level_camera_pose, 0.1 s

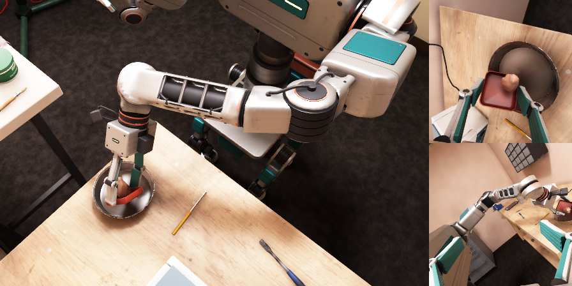R -161 562 736, 62 7 -78, -74 40 -55, 144. L -177 789 306, -19 81 -55, 50 56 66, 69. Camera 1744, 4 87 49, 100 -5 0
R460640434562507422426540445144 L456697326481581445550556566069

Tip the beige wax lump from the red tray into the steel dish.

L455697328485576437556560558059
